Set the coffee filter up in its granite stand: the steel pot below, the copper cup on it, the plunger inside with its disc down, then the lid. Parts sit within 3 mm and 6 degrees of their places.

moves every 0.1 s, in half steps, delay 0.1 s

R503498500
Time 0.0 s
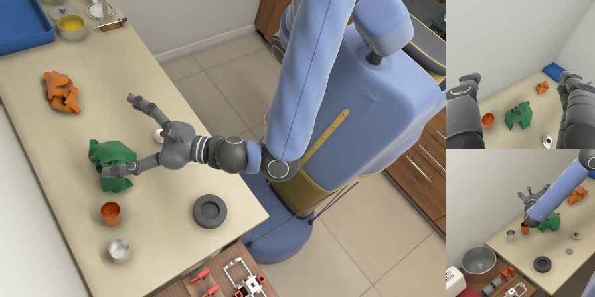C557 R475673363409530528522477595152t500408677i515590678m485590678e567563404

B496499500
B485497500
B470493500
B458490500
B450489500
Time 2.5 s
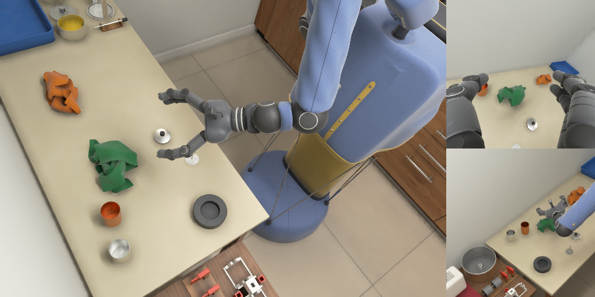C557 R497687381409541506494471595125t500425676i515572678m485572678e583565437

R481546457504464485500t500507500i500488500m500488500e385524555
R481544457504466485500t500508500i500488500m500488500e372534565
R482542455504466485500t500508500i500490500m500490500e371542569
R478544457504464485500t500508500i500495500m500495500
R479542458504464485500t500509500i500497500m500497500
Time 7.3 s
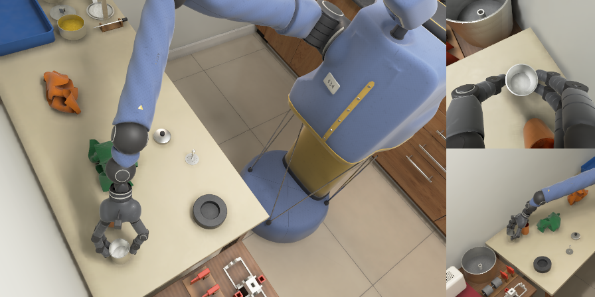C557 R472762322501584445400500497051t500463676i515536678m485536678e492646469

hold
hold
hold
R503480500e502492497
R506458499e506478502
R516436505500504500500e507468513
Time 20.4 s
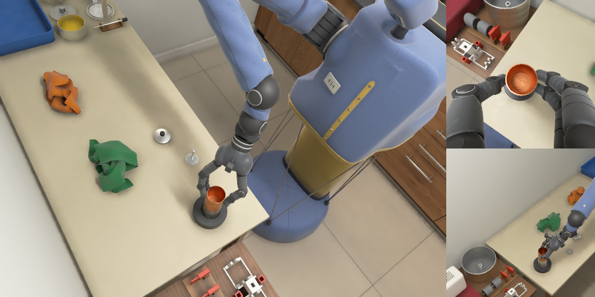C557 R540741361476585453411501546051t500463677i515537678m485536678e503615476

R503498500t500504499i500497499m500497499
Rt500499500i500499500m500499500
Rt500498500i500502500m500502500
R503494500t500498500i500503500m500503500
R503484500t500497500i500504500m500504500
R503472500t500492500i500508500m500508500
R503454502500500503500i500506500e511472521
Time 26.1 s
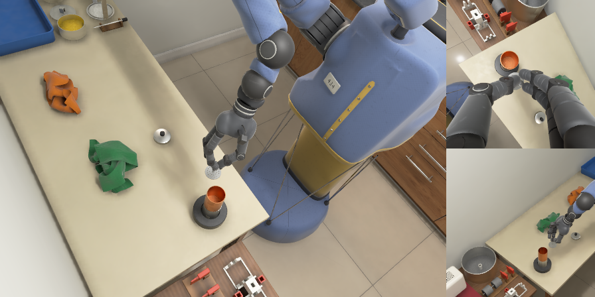C557 R536715374477591465403478505000t500488676i515506676m485514678e511598495

R514498473
R506496492
hold
hold
R506502479502500501500
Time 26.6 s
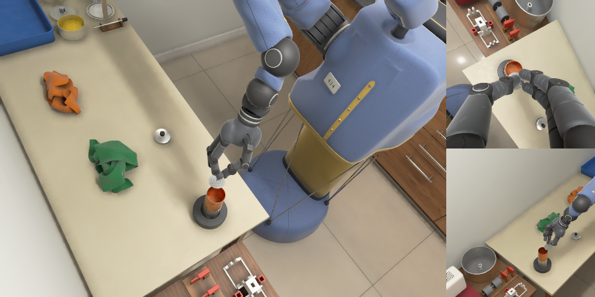C557 R539715367478590463403478503000t500488676i515506676m485514678e513597488

R508506458503500505500
R509512453503500505500
R509518466502500504500
R504522485500500503500
R502524497
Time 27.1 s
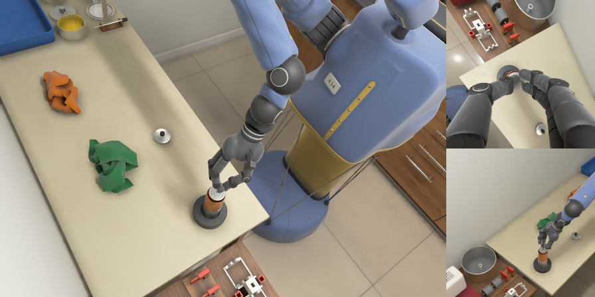C557 R540719358475590465403475503000t500488676i515506676m485514678e515597476

R504528501
R504534498e492518484
R504540498
R503540500
R502534501
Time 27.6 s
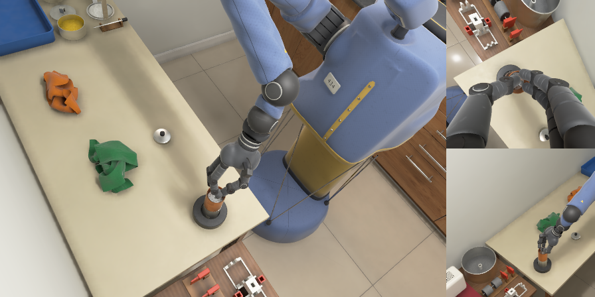C557 R540729358475590465403474503000t500488676i515506676m485514678e513602471

R502528501
R503514500
hold
hold
R503496500t500502499m500496499
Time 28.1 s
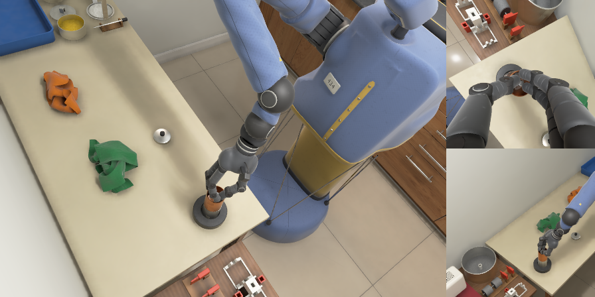C557 R540734358475590465403474503000t500488676i515506676m485514678e511605469

R503492500t500501500m500499500
R503480500t500499500i500501500m500501500
R499472504t500498500i500503500m500502500
R485476529500504500500t500496500i500504500m500503500
R467488555500510500500t500491500i500513501m500509500e486498563
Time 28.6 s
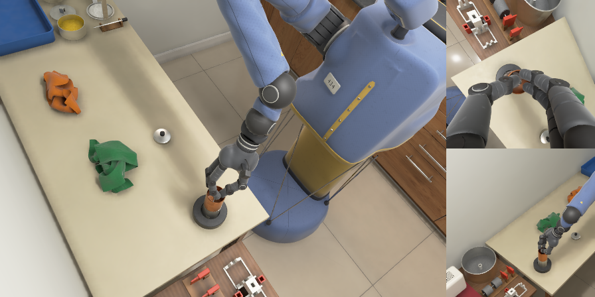C557 R540730359475590465403474503001t500487676i515506676m485515678e511604471

R453508575498514499500t500483500i500521501m500516500e476510575
R446526585498516499500t500484500i500520501e470524580
R446536588498518499500i500514501
R446538585498520499500t500495500m500503500
R446538585498522499500e474538579
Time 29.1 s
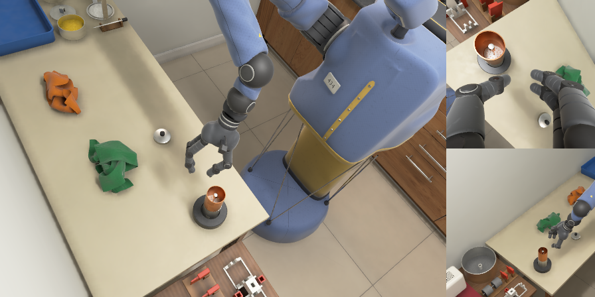C557 R525735381471590467405476518040t500468677i515530678m485531678e505607491

R449540584500522500500e477536574
R449540584500522500500e479540575
R448540586498522499500e480546586
R448538586498520499500e484548592
R448538586498520499500e488550593
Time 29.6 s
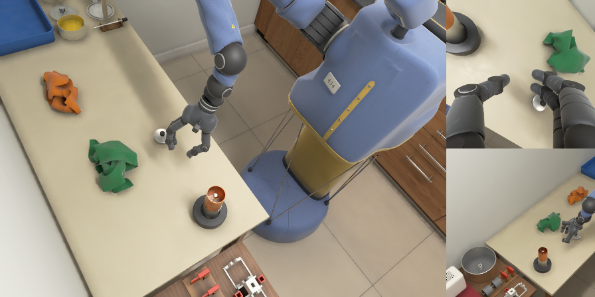C557 R511746403467590471409478536042t500467677i515531678m485532678e499618514

R447538583500518500500e492550591
R451536578500516500500
R461530566500514500500e491572589
R470522550500510500500e489584578
R485510526e493558548
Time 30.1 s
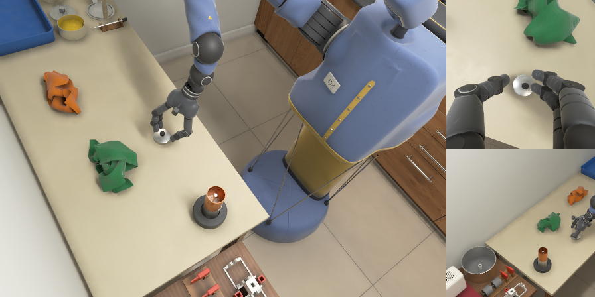C557 R496757426464590475416481551042t500467677i515531678m485532678e497633538

hold
R502496497
hold
R503500500t500504500i500496500m500495500
R500516503t500505500i500495500m500494500e493534512
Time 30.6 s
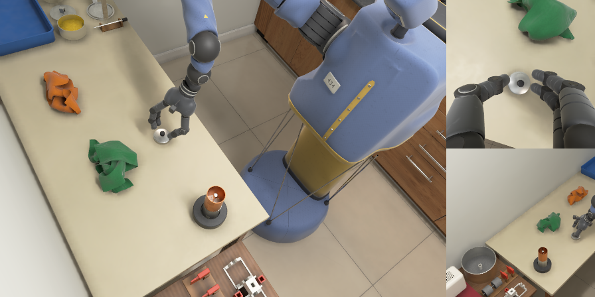C557 R494758428464590476417480551042t500467677i515531678m485531678e496640543

R498532506t500505500i500495500m500494500e488560519
R498536506t500505500i500495500m500494500e490554515
R499528504t500505500i500495500m500494500
R502512501t500505500i500495500m500494500
Rt500505500i500495500m500494500
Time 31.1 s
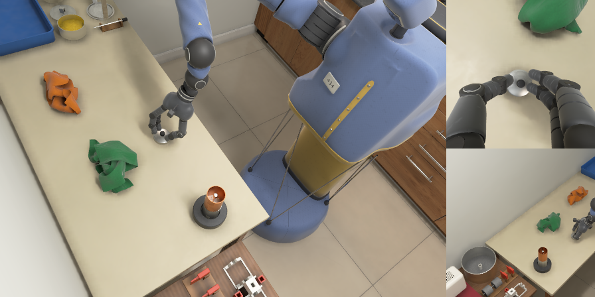C557 R493766429464590476417480552027t500474677i515524678m485523678e494649545

Rt500505500i500495500m500494500
Rt500505500i500495500m500494500
Rt500505500i500495500m500494500
Rt500505500i500495500m500494499
Rt500499500i500495500m500499499
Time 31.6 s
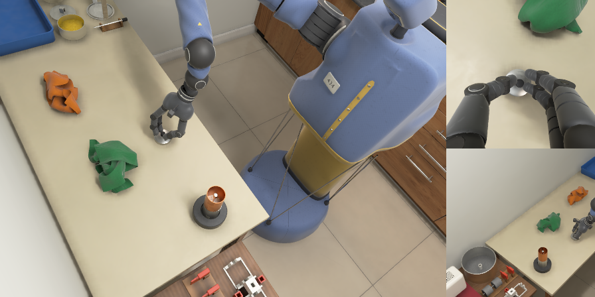C557 R493766429464590476417480551012t500482677i515516678m485515679e494649545

Ri500495500
Ri500495500
Ri500495500
Rt500502499i500499499m500498499
Rt500505498i500499499m500496499
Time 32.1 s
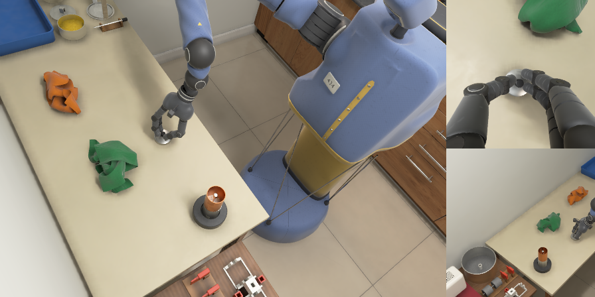C557 R493766429464590476417480551009t500480677i515509678m485515678e494649545

Rt500506498i500499499
hold
R504494498m500495498
R504480498
R504462498
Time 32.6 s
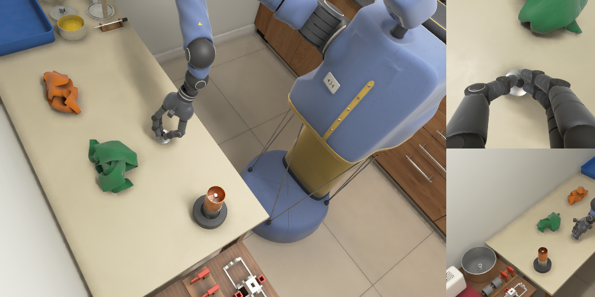C557 R493766429464590476417480551007t500483676i515508677m485515678e494649545

R507438495500496500500
R510422490500492500500e517466521
R519412479500490500500e517454508
R528410464500488500500e513452493
R540418450500486500500e508454473
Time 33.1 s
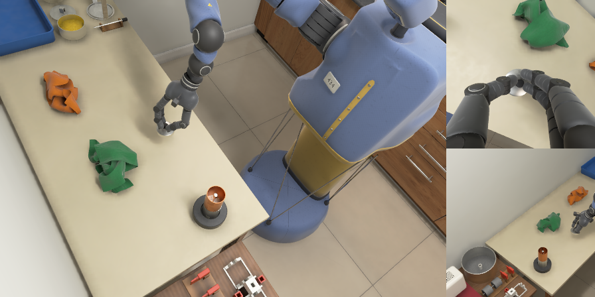C557 R496749427465590474414480547007t500483676i515508677m485515678e497640547

R547428440500484500500e506454457
R552444434500484500500e503456444
R557454428500484500500
R561464423500484500500
R563472420500484500500e498470422
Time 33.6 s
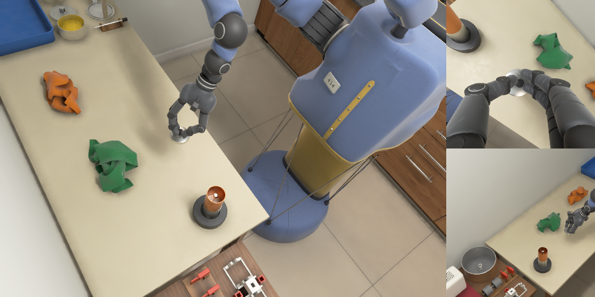C557 R510730408469590469408480533007t500483676i515508677m485515678e498626533

R565478421498484499500e502472423
R566482420498484499500e503478418
R563482420498486499500e502482420
R562482421498486499500e506484421
R562482424500486500500e508484422
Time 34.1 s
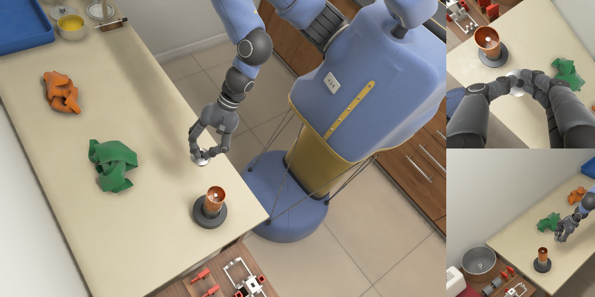C557 R527725386474590465404480520006t500483676i515508677m485515678e500616508

R559484429500486500500e509488428
R550486440498490499500e509492443
R537490456498494499500
R521492476
hold
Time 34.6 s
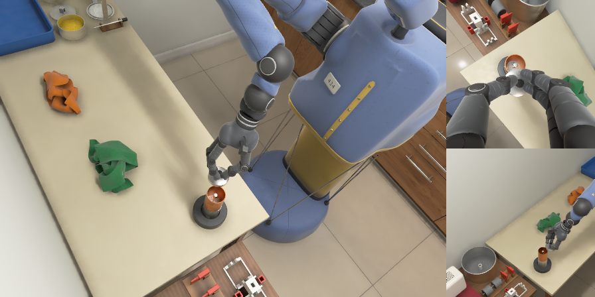C557 R540723370478590463403480511006t500483676i515508677m485515678e503611488

hold
hold
hold
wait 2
R503500500
hold
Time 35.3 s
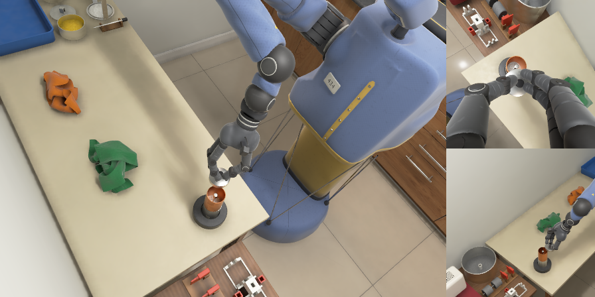C557 R540722370478590462403480511006t500483676i515508677m485515678e503611487

hold
hold
R504498482500500503500t500503500m500494498
R502500466502500504500
R500504454503500505500
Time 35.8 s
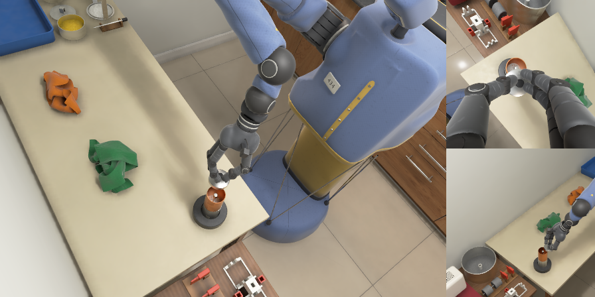C557 R540723367477590463403479510007t500482677i515508677m485515678e504611485

R500506454502500507500t500504499i500498500m500493498
R502512466501500506500
R502516481502500504500
R502516494
R503518500
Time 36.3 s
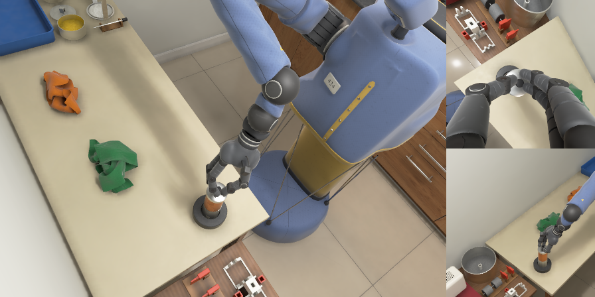C557 R539727358473590465404475510006t500482677i515507677m485514678e506611472

R503518500e492512497
R503514500e494510498
R503506500e494508501
Re495506503
R503500500
